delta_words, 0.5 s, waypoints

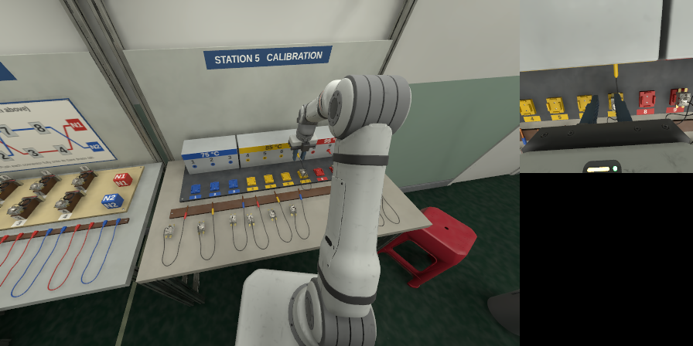R 181 538 617, -2 100 8, 98 0 19, 28. Base. Head 5 46. Camera 637, 0 72 69, 100 0 0

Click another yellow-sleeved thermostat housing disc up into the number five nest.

R left 91 down 2 near 174 tipnear 3 ccw 3 tipright 1 open 13 B500500500
